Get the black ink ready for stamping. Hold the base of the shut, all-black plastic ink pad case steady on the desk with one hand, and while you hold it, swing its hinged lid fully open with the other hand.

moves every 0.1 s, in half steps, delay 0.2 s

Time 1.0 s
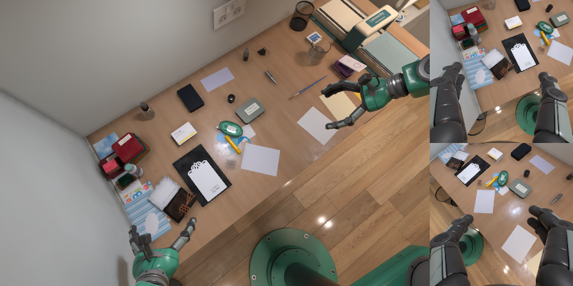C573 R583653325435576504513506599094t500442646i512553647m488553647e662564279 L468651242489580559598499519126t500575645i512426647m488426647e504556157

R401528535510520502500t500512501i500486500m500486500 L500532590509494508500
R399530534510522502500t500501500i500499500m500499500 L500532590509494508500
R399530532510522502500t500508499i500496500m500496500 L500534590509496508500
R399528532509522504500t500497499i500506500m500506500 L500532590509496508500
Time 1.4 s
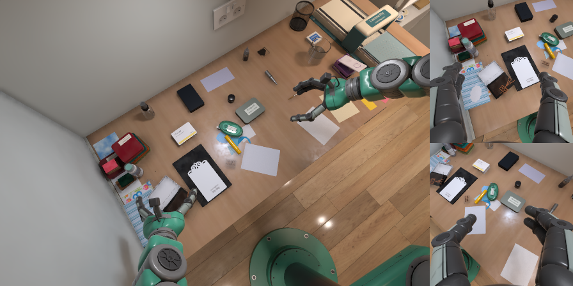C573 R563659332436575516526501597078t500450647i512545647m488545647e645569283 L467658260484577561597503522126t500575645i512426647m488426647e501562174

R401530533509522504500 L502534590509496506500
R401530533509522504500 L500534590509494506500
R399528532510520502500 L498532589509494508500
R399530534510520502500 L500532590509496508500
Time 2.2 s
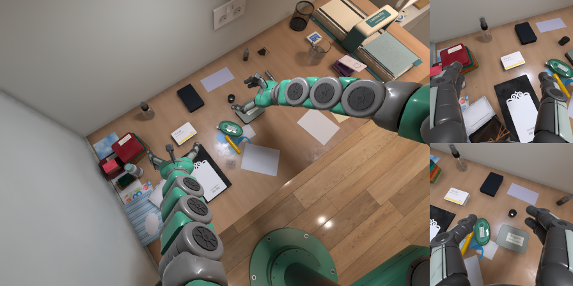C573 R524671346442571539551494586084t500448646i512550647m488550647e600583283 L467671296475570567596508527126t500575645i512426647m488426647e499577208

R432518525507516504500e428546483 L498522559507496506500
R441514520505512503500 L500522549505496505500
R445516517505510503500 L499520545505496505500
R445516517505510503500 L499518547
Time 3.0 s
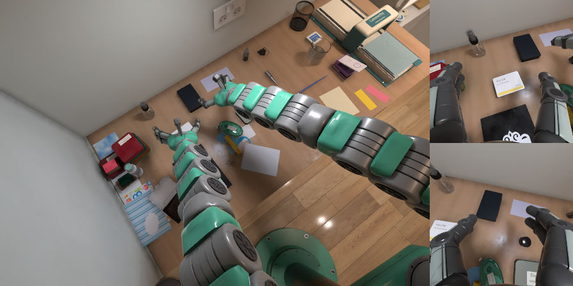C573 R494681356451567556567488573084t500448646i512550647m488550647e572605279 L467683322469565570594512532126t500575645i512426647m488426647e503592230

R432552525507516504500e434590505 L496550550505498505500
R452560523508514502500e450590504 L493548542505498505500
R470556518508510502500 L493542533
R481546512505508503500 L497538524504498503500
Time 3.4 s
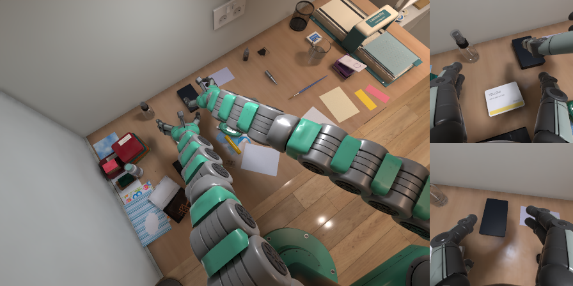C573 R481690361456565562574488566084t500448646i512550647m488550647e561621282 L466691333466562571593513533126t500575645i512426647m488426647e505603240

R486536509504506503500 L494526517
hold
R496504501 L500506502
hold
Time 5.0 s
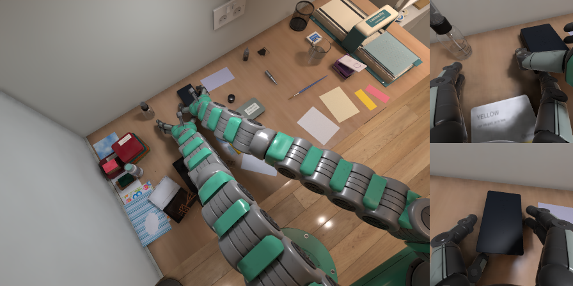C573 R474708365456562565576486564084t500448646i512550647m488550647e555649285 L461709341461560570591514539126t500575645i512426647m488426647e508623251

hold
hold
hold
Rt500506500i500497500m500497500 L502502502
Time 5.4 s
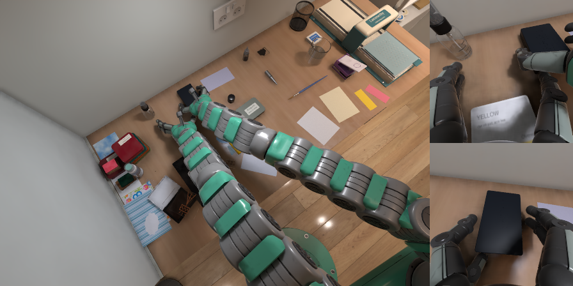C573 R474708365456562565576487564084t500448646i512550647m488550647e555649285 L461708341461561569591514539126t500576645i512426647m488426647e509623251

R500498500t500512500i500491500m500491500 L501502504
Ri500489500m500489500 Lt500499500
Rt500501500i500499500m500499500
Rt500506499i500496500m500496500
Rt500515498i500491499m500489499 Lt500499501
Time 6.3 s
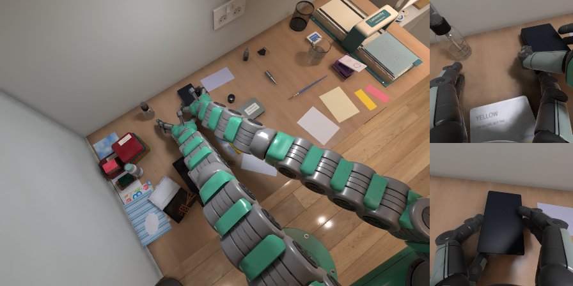C573 R474708365456562565576487564059t500462645i512534646m488544647e555649285 L461708341461561569591514539126t500575646i512426647m488426647e509623251

R502498500497498504500t500507499i500505501m500485499 L496502507
R502498500494498509500t500504500i500507502m500487500 L496502507
R504494501491500514500t500503499i500507501m500488499 L494502507
R504492501489500516500t500502500i500506501m500489500
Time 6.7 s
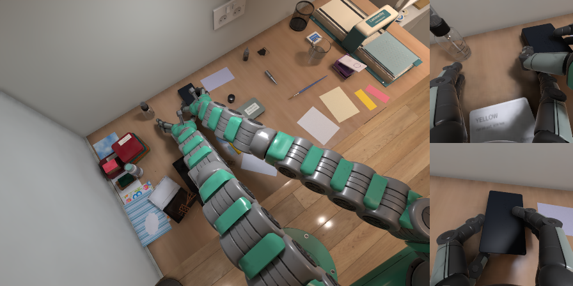C573 R474708365456562565576487564055t500464645i512526645m488546647e555648285 L461708342461561569591514539126t500576646i512426647m488426647e509623252

R504492501486500520500t500502500m500490500
R504492501483500523500t500502500i500503500m500491500 Lt500497501
R508494502483500523500i500502500
R507492504483498523500t500504499i500501500m500490499
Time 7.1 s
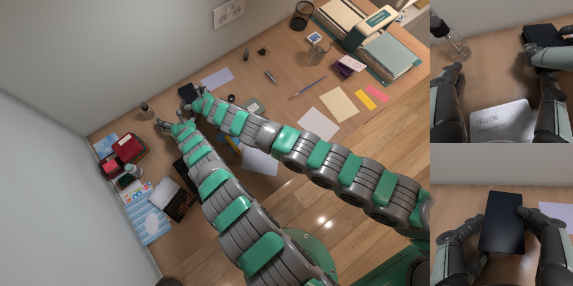C573 R474707366450561561576498564060t500462646i512534646m488545647e559645288 L460708342461561569591514538126t500576645i512426647m488426647e508623252

R505492503483498523500t500506499i500498500m500488499 Lt500497501
R505494503485498521500t500508499i500497500m500487499 L500502502t500496501
Rt500509499i500496500 L501498496
R502498498497498505500i500498500m500489499 L504492493
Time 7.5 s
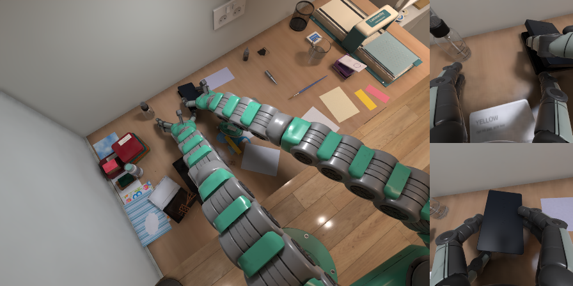C573 R476705366439558553575521563062t500460646i512536646m488543647e566643294 L460708342461561569591514538126t500576645i512426647m488426647e508623253

Rt500507499i500500499m500490499 L498486498
R500500500t500505499i500502500m500492499 L496482507t500501500
Rt500504499i500503500 L489488514t500502500
Rm500493500 L488498518
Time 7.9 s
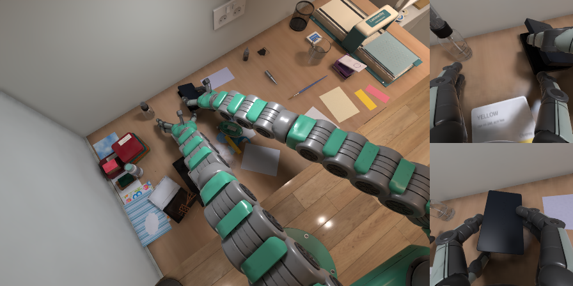C573 R476705366435557551573528562060t500461646i512533646m488543647e570645296 L461707341461561569591515538126t500573646i512426647m488426647e510623251

Rt500504500 L492508511
Rt500506500i500499500m500490500 L497510504
Rt500508499i500498500m500488499
R500500500t500509499i500497500
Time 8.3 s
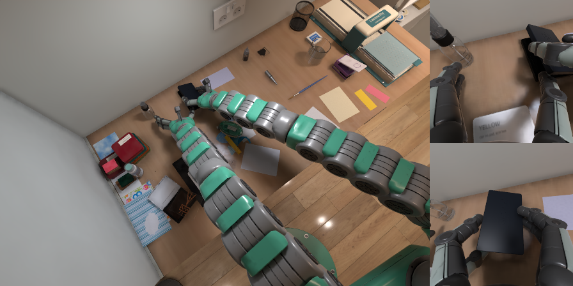C573 R476705366435556551573528562062t500460645i512535646m488544647e570645296 L459706344461561569591515539126t500575646i512426647m488426647e509622253

Rt500508499i500498500m500489499 Lt500500499
Rt500507499i500499500m500490499 L498506502500500502500
Rt500505499i500502500m500491499
Rt500504499m500492499
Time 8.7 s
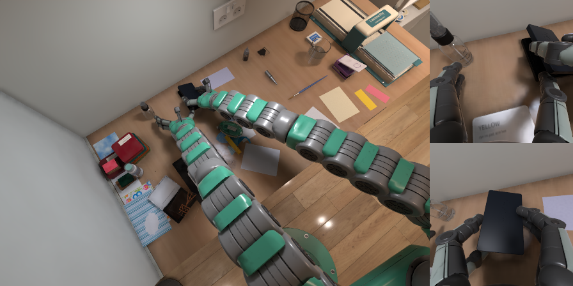C573 R476705366435556551573528563060t500461645i512533646m488543647e570645296 L459706344461560570591514539126t500575645i512426647m488426647e508622254

Rt500503500m500494500 Lt500499501
Rt500501500i500499500m500498500
Rt500500501i500499500m500501500
Rt500499500i500501500m500501500
Rt500498500i500502500m500502500
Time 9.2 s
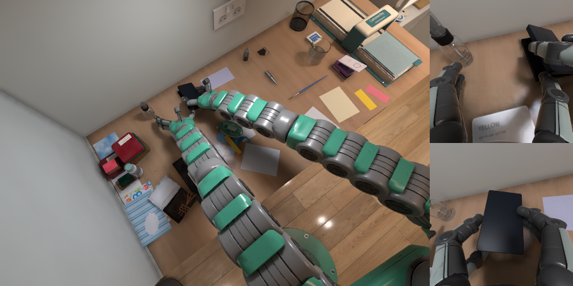C573 R476705366435556551573528563062t500460646i512534646m488544647e570645296 L459706344461560570591514539126t500575645i512426647m488426647e508622254

Ri500503500m500502500
Rt500494500i500507500m500506500 Lt500499501
Rt500490500i500515500m500510500
Ri500514500m500508500
Ri500510500m500503500
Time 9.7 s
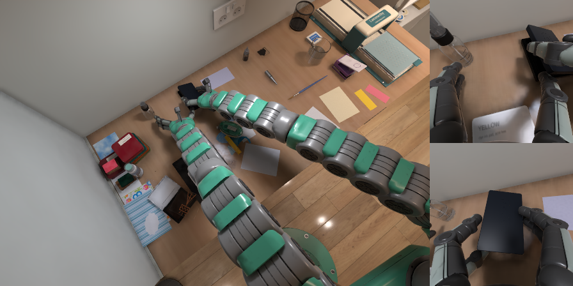C573 R476705366435556551573528563071t500456646i512539646m488549647e570645296 L459706344461560570591514539126t500575646i512426647m488426647e508622254

Rm500498500
Rt500499500m500497500
R500502500500502498500
R500502498504504493500
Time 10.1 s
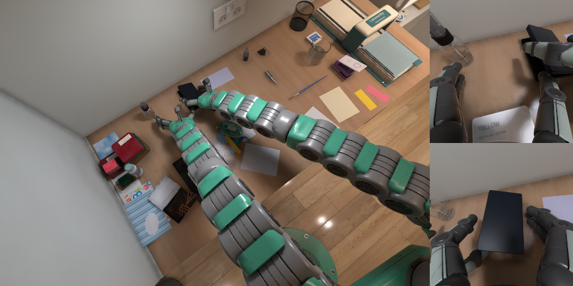C573 R476705366435556551573528563086t500449646i512550646m488553647e570645296 L459706344461560570591514539126t500575646i512426647m488426647e508622254

R499502496505508485500 L498506500
R496500491507512477500 Lt500499500
R496500489510516473500
R498500491510518471500
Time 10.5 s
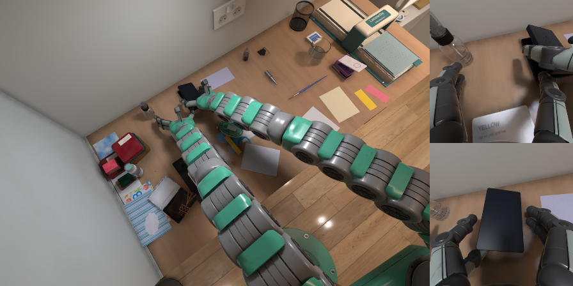C573 R476706366441560554577521561086t500448646i512551646m488552647e566642293 L459706344461560570591514539126t500575646i512426647m488426647e508622253

R499502494510518471500
R503504496509514477500 L498506502
R504508499508510483500
R511508506506508491500 Lt500499500
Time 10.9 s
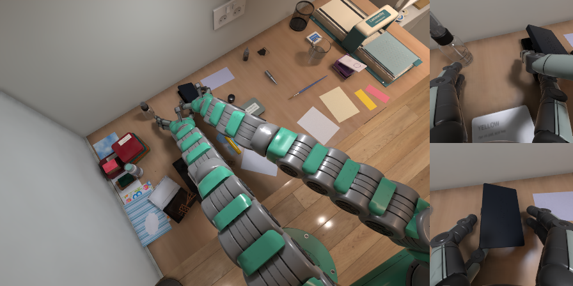C573 R476706364459565563585502553086t500448646i512551646m488551647e554641284 L459706344461560570591514539126t500575645i512426647m488426647e508622254

R514500509503504496500
R512484509502500498500
R510472510502498498500 L498506500
R514464513503494496500
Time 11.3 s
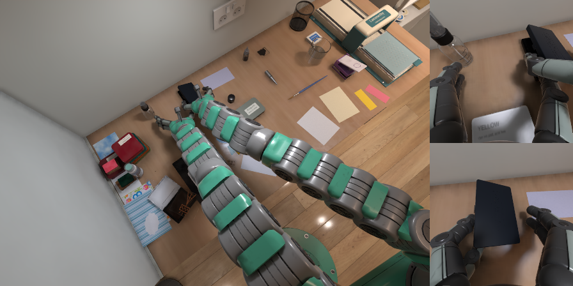C573 R479707366465566567587496550086t500448646i512551646m488551647e551644282 L459706344461560570591514539126t500575645i512426647m488426647e508622254

R523460519505492497500
R530458525505492495500
R535460530505490495500
R543474531505490495500 Lt500499501
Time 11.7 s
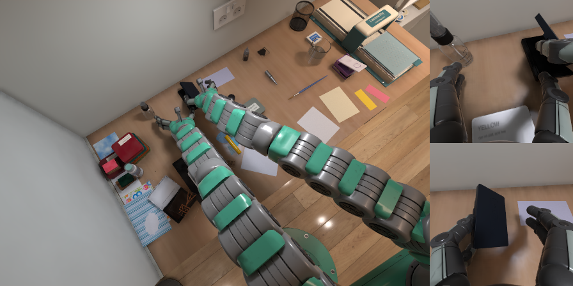C573 R482699369463564567584493553086t500448646i512551646m488551647e554636283 L459706344461560570591514539126t500575645i512426647m488426647e508622254

R548484534507490497500
R548490536507490497500
R548504536505490495500
R544518534507490495500
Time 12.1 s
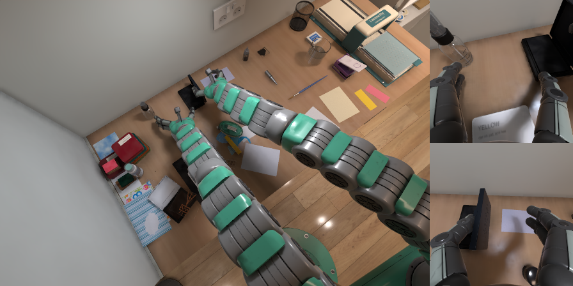C573 R491694376460562568580487559086t500448646i512551646m488551647e561628288 L459706344461560570591514539126t500575645i512426647m488426647e508622254

R542526533507490495500
R535536528507490497500
R528540524507490497500
R518542514505492497500
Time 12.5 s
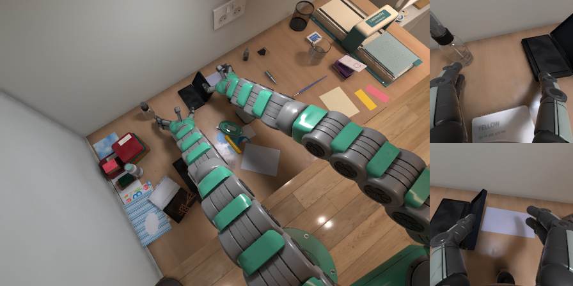C573 R500698383457560568575482563086t500448646i512551646m488551647e568627293 L459706344461560570591514539126t500575646i512426647m488426647e508622254

R509534508505494497500
R505528503502496498500
R504522503
hold
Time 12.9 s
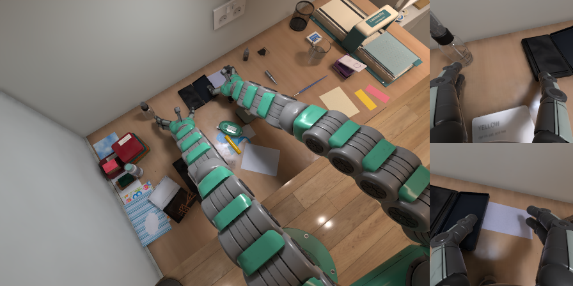C573 R503705385455558568572478566086t500448646i512551646m488551647e571633297 L459706344461560570591514539126t500575646i512426647m488426647e508622253

R498502500
hold
hold
R500498502t500496500i500503500m500503500 L498502502
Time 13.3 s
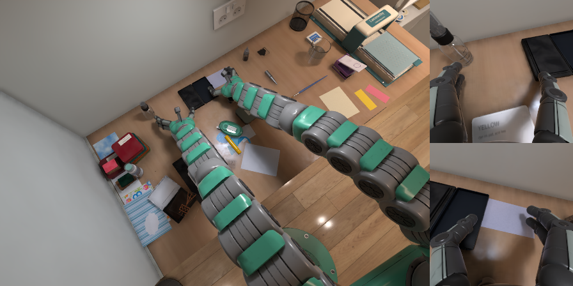C573 R504707386455558567571478567085t500449646i512551646m488551647e571635297 L459706344461560570591514539126t500575646i512426647m488426647e508622253

R500490500t500489499i500509500m500508499 L498496500
R503474495t500482499i500514500m500513500 L501478496
R509456488t500482499i500516500m500517500 L506458491
R516442481t500488501i500515500m500512501 L512442480
R520436471t500495501m500510500e515424475 L517438469
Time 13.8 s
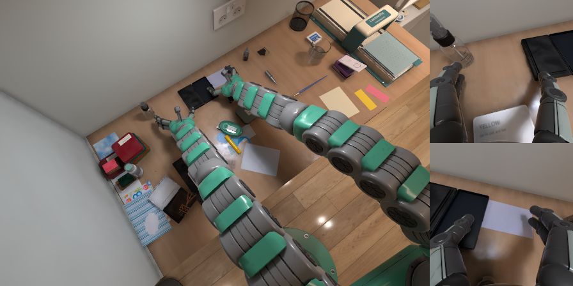C573 R504705385455558567571478567103t500439645i512559647m488558647e571632297 L459704343461560570591514539126t500575646i512426647m488426647e509621252

R524438464t500497500e518426471 L519446457t500501500
R526450463i500501500e523436470 L521450459
R525456460e526446471 L518456461
R526458464t500499500e532454472 L520458461
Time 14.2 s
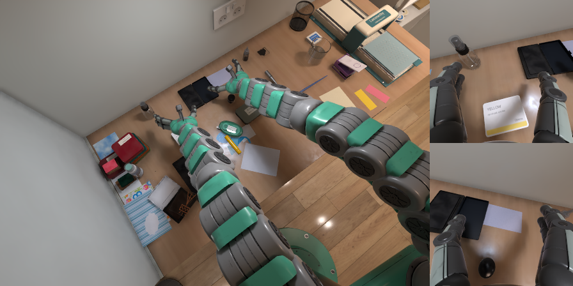C573 R508693380455558568571478567126t500427646i512574647m488574647e574619292 L463692338460560570591515539126t500575646i512426647m488426647e508607247

R524456464e534458472 L516462462
R521468468e532468476 L515466468
R515476475e524476482 L512476474
R511486488e514486493 L505486485
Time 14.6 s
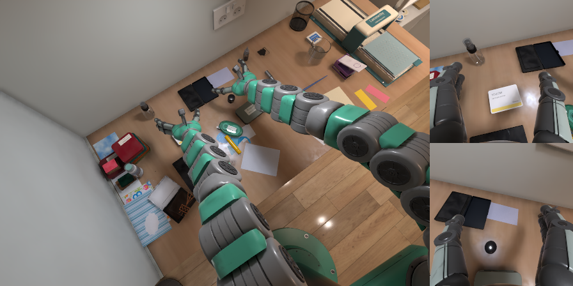C573 R513683373454558568571478567126t500425645i512574647m488575647e581609286 L467683330460560570591515539126t500576646i512426647m488426647e509596239

Re504494499
hold
hold
hold
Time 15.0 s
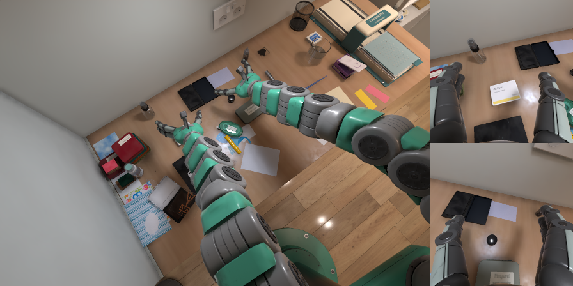C573 R515680369454558567571478567126t500425645i512574647m488575647e584606284 L469679327460560570591515539126t500576646i512426647m488426647e510592237

R500500500
R502500500 L500500500
hold
hold
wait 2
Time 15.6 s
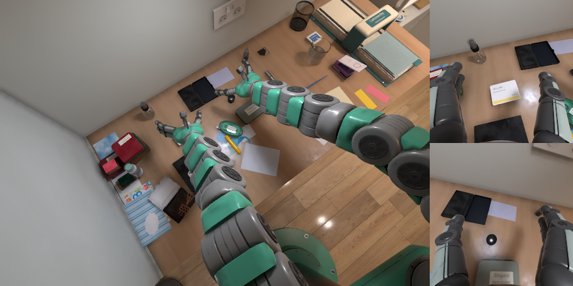C573 R516680369455558567571478567126t500425645i512574647m488575647e584606284 L469679326461560569591515539126t500576646i512426647m488426647e510592237

hold
hold
hold
hold
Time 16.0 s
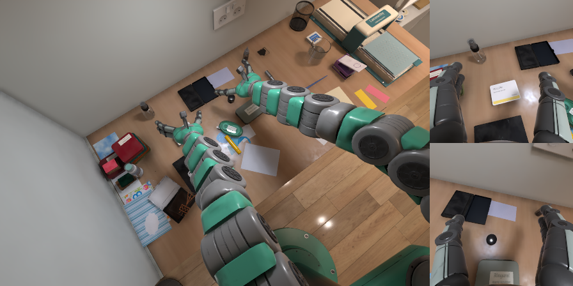C573 R516680369455558567571478567126t500425645i512574647m488575647e584606284 L469679327461560569591515539126t500576646i512426647m488426647e510592237

hold
hold
hold
hold
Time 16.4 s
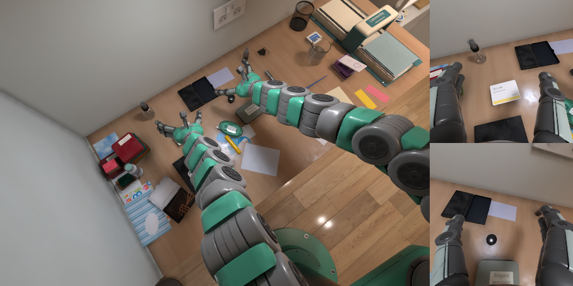C573 R516680369455558567571478567126t500425645i512574647m488575647e584606284 L469679327460560569591515539126t500576646i512426647m488426647e510592237

done
